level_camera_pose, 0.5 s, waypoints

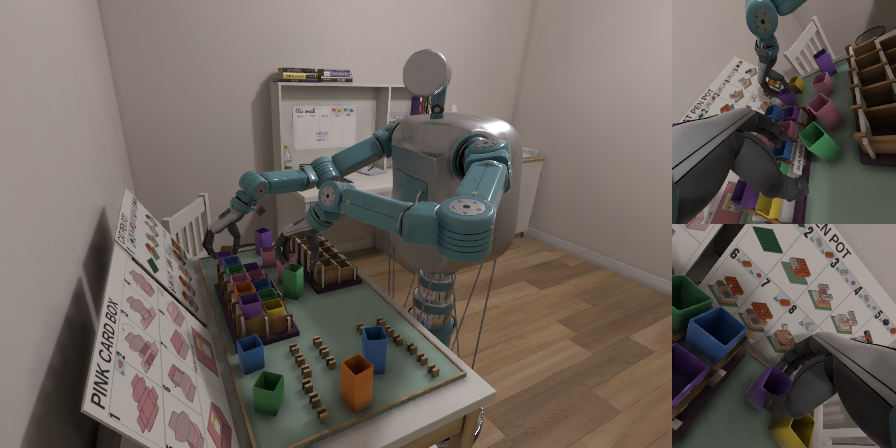R -327 477 966, 0 100 0, -92 0 -39, 40, tips 15 19 124, 24 73 125, 7 74 125. L -88 421 807, -4 100 1, 92 4 -40, 63, tips 15 -8 124, 24 -85 126, 7 -86 125. Base. Camera 564, 1 37 93, 100 -2 0
R418619491500600500408500461040t500500500i500500500m500500500 L478605452496600501592504460063t500500500i500500500m500500500 B500500500

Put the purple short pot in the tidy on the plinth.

R426605497500600500430500428025t501508499i500495499m500495499 L465607417499600500598501522063
